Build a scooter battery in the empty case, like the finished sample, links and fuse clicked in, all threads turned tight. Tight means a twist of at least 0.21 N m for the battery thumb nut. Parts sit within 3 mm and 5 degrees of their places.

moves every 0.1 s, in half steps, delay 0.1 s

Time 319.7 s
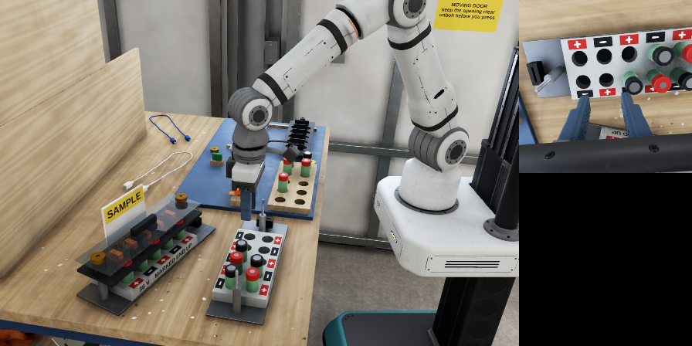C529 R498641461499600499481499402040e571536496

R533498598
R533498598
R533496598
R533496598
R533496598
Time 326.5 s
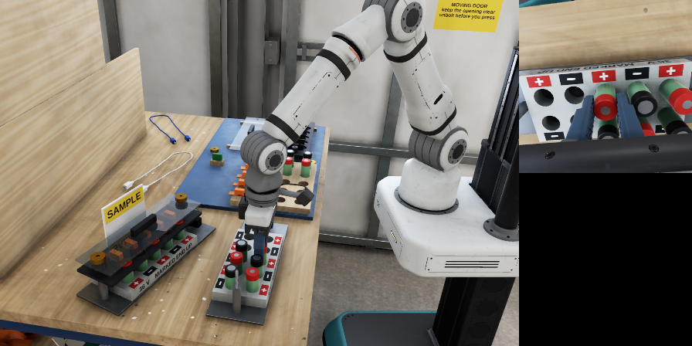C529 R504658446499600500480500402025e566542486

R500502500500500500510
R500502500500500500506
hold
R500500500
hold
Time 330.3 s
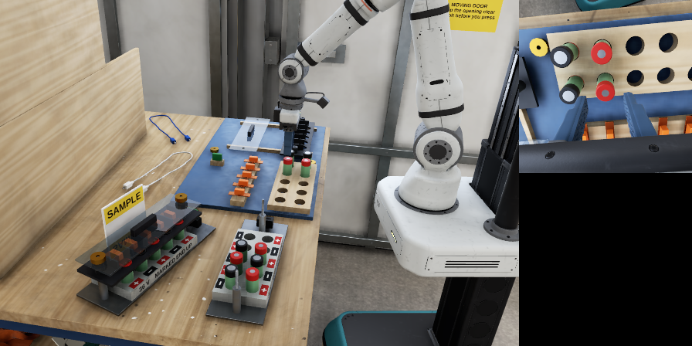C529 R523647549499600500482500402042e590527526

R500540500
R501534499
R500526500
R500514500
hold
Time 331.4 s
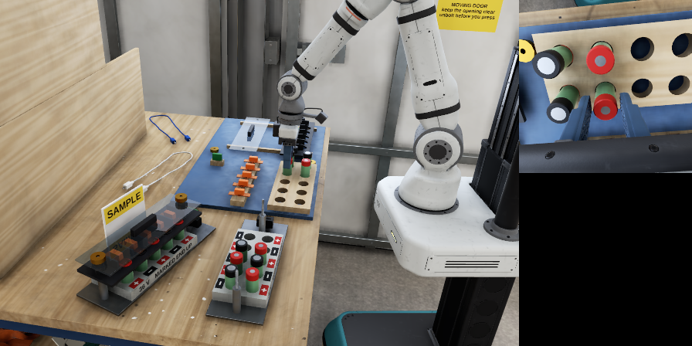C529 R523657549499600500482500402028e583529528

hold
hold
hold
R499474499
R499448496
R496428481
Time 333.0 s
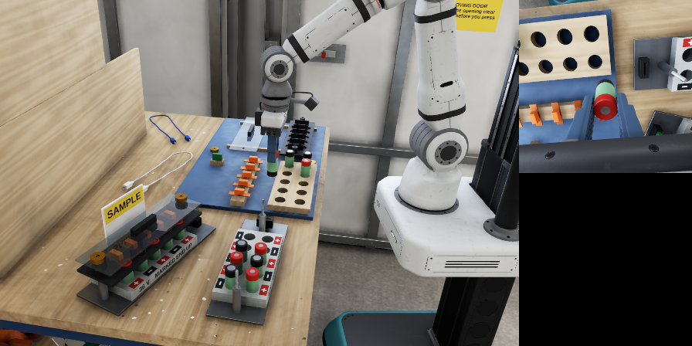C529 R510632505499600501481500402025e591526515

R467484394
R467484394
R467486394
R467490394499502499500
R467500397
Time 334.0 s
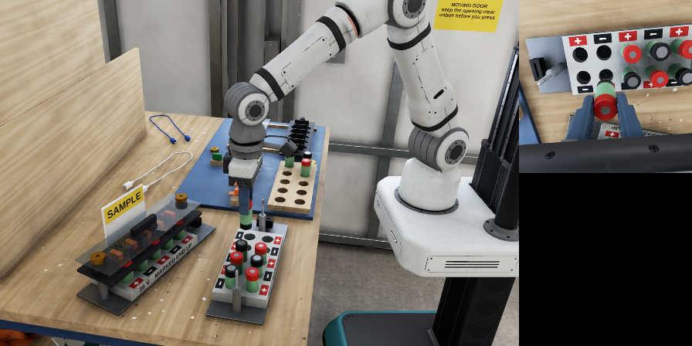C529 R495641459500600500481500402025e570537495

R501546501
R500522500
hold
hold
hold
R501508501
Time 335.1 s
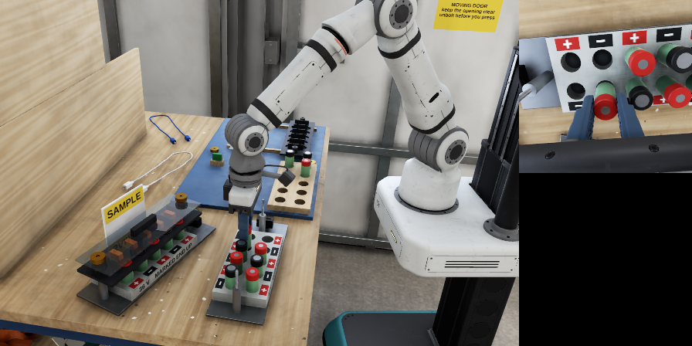C529 R496656459499600500480499402025e564541492

R500516500
hold
hold
R500502500500500500510
R500502500500500500506
hold
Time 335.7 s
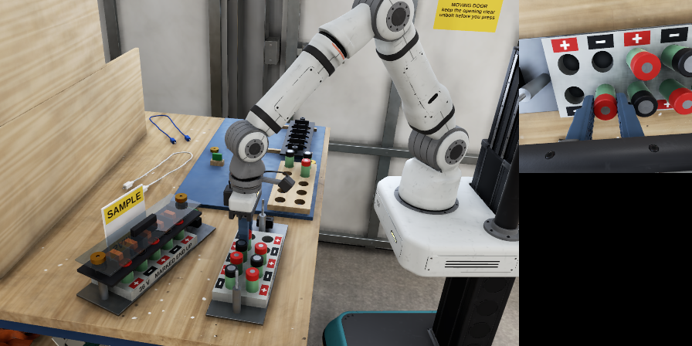C529 R496658459499600500480500402025e562542491

R500500500
hold
hold
hold
R501476501
R501452504500500500511
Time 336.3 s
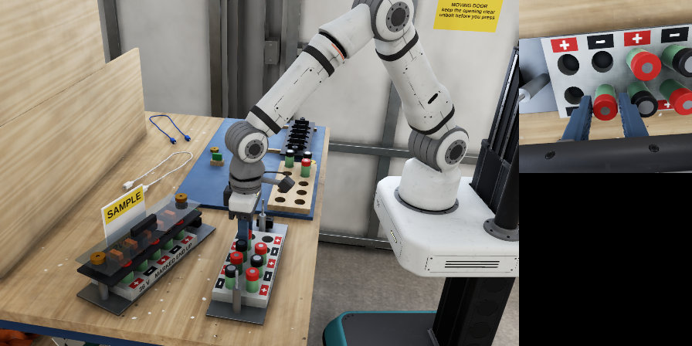C529 R496658459500600500480500402031e562542491

R506428521
R513422543
R521440570
R528466589
R529484599
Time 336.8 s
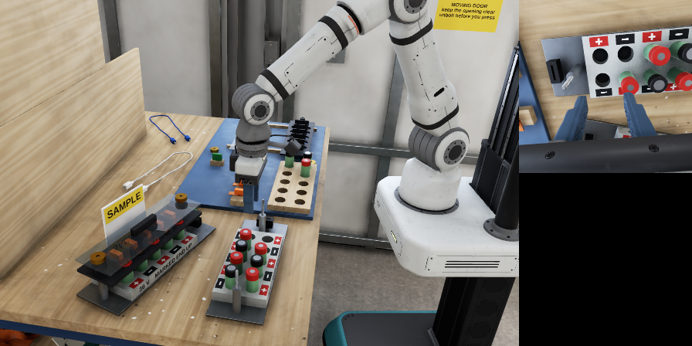C529 R499642470499600499480499402042e572535499

R529492602
R530498603500498500500
R530498603
R530498603
R530498603
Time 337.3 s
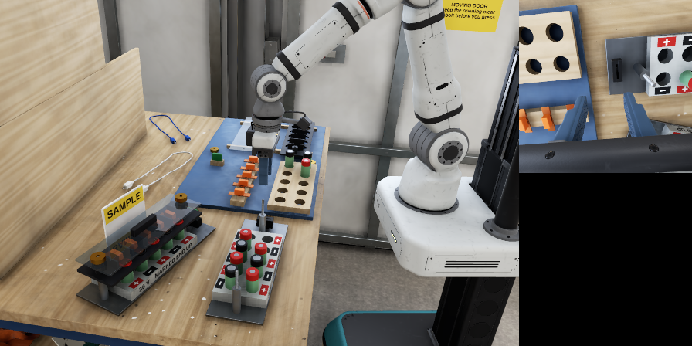C529 R507640498499600499481499402042e582529511

R530498603
R530496603
R529496602
R527498603
R529498604503498500500
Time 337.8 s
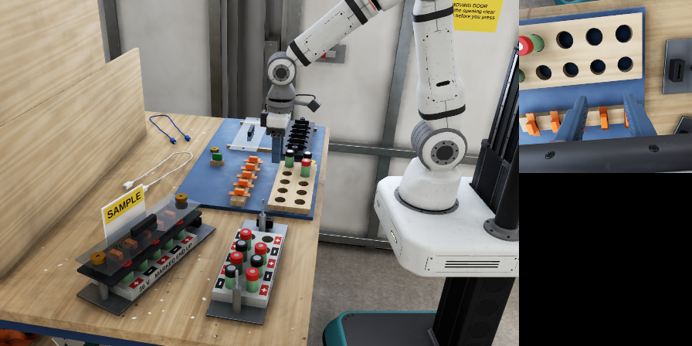C529 R515639525499600499481499402042e591526519

R530498603
R530500603
R529502602
R526514593
R523526577
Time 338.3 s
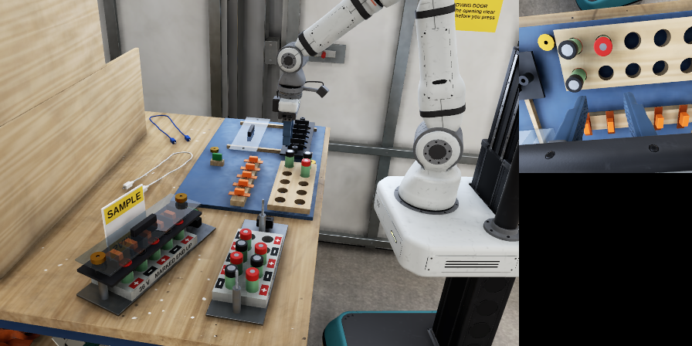C529 R523639553499600500482499402042e594526525

R512534549
R505532523
R501518507
R500506503
hold
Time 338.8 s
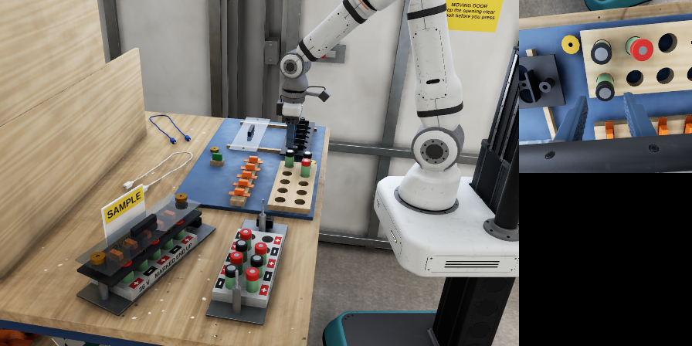C529 R526646562499600500482500402042e590527530

hold
R500514500
R500530500
R500540500
R500540500
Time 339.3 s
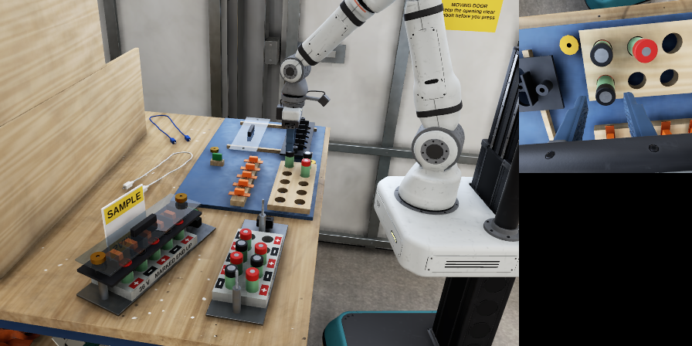C529 R525650562499600500482500402042e588528531

R500534500
R500524500
R500512500
R500504500
hold
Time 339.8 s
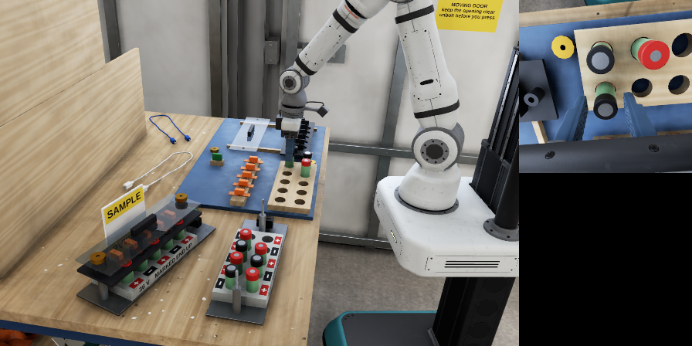C529 R525657562499600500482500402042e583530533

R500500500500500500460
R500500500500500500460
R500500500500500500460
R500500500500500500463
hold
hold
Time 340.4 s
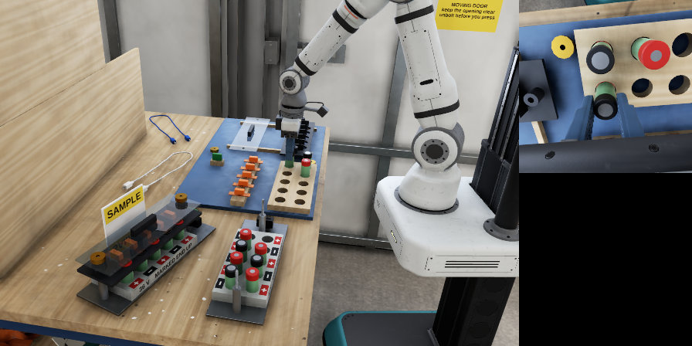C529 R525657562499600500482500402025e583530533

hold
hold
R500474500
R499448496
R498428480
R493422460
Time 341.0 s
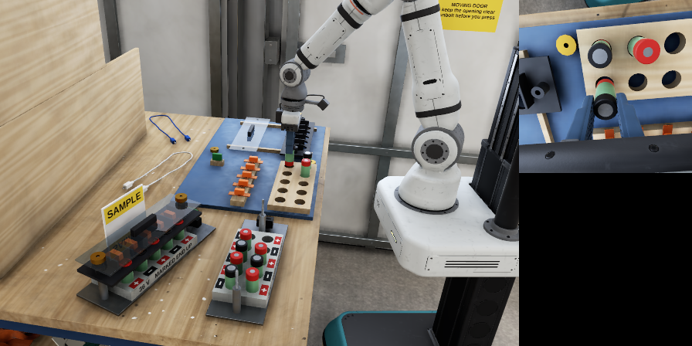C529 R525650561499600501482500402025e586528531

R487434433
R484452412
R481470397
R480480393
R480486393
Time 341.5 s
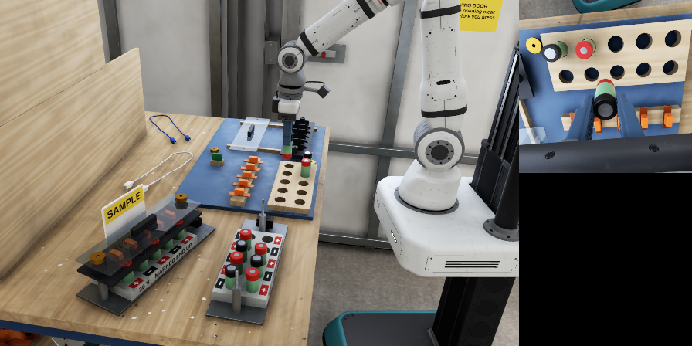C529 R521636540499600501482501402025e597525522

R479486392
R480486390
R480486390
R480486390497502500500
R480486390
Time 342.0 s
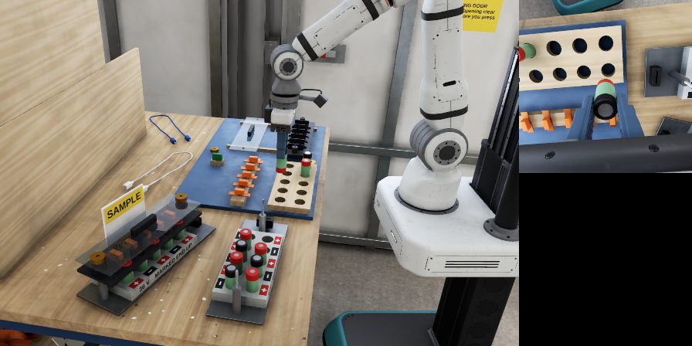C529 R516632510499600501482500402025e596525516

R479486392
R479486392
R479486389
R479486389
R479490389
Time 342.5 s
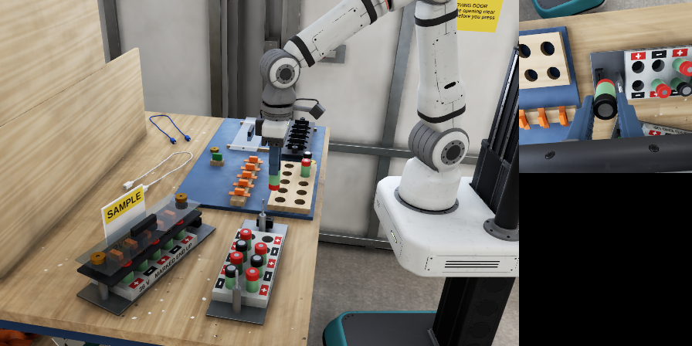C529 R510628481499600500481500402025e590527509

R480502393500502500500
R482534410
R487566430
R490586460
R496588484
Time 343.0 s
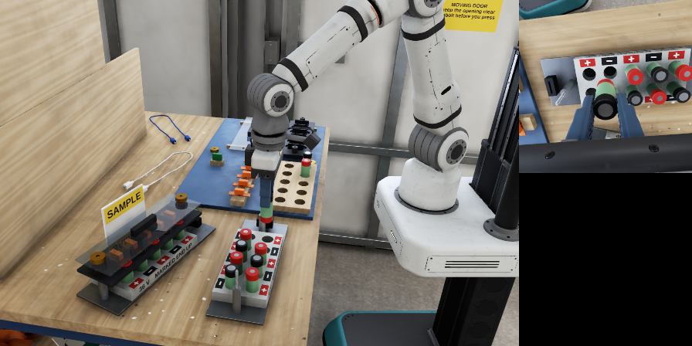C529 R506636457499600500480500402025e579532498

R499570499
R501546501
R501522501
hold
hold
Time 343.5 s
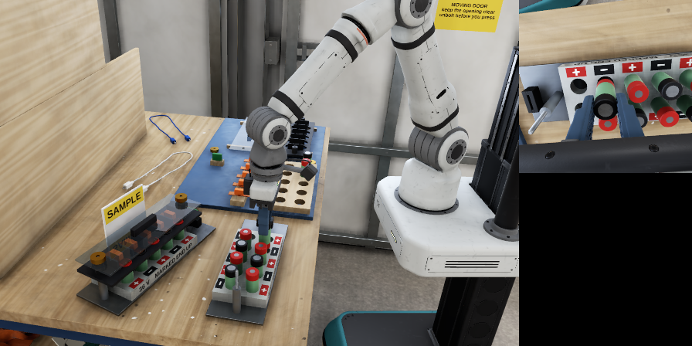C529 R506650457499600500480500402025e572536493

hold
R500508500
R500518500
R500524500
R500524500
R500524500
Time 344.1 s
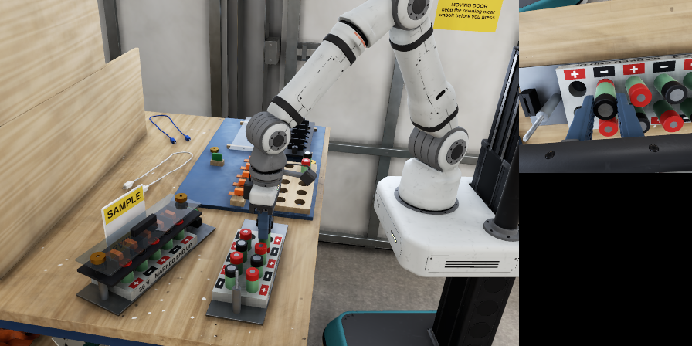C529 R506653457499600500480500402025e571537492

R500524500
R500516500
hold
hold
R500500500500500500510
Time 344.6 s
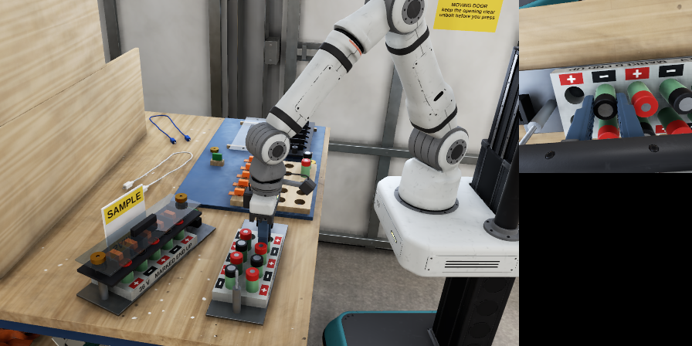C529 R506658457499600500480500402025e568539491

R500500500500500500506
hold
hold
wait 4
R501476501
R501452504500500500511
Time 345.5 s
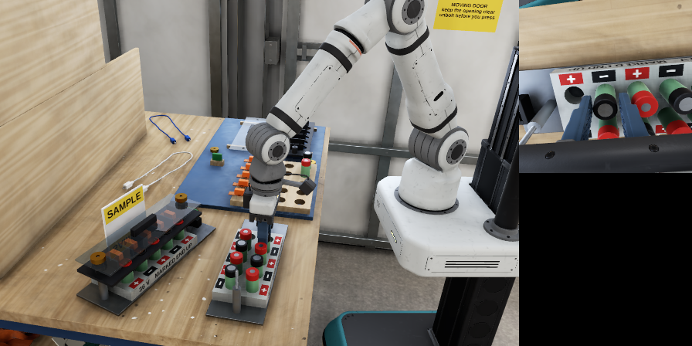C529 R506658457499600500480500402031e568539491

R506430521
R513424543
R521440567
R529466587
R530488597500498500500
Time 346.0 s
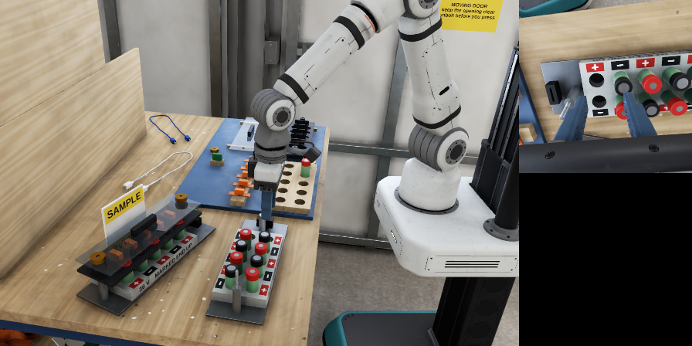C529 R508642465499600500480499402042e579532499

R531496602
R533500600
R533500600
R531502602
R531502602
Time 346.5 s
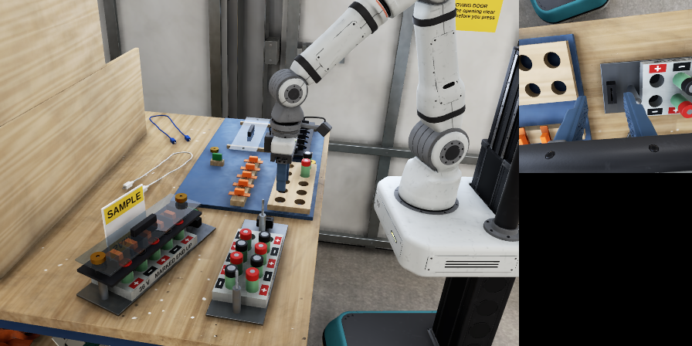C529 R517641492499600499481499402042e591526511

R533500600
R531500602
R533500603
R531502602
R531500602501498499500
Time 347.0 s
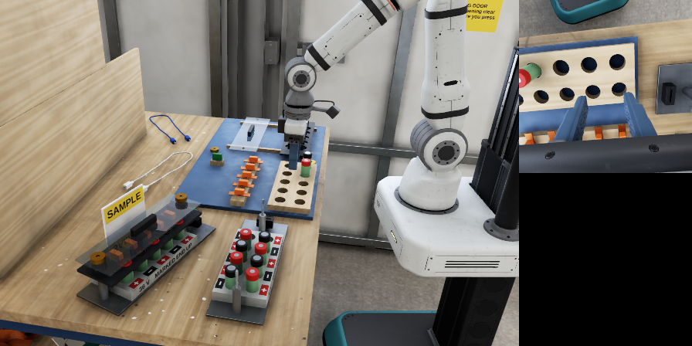C529 R526641520499600499481499402042e600524518

R531500602
R530502603
R530504600503500500500
R529508593
R525514580
